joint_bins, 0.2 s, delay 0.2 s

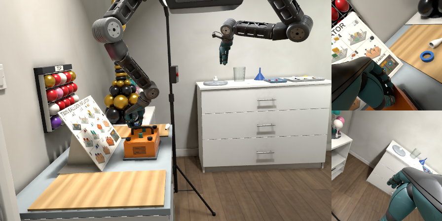R joints 5 43 -47 134 0 -82 61, 371 -139 394, 0 0 -100, 100 -1 0, 96, tips 15 -12 123, 21 106 124, 4 106 125, -13 107 122. L joints -44 31 -27 95 -34 -67 137, 71 364 104, -1 0 -100, -24 -97 0, 15, tips 16 -29 124, 24 -58 125, 6 -60 125, -10 -42 57. Torso joints 646. Base. Camera -1239 100 476, 97 7 -22, 6 -100 -6

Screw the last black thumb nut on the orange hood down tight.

128 128 128 128 128 128 128 255 128 128 128 128 128 128 128 128 128 128 128 128 130 146 113 125 102 149 122 0 128 128 128 128 128 128 128 128 128 128 127 128 128 128 128 128
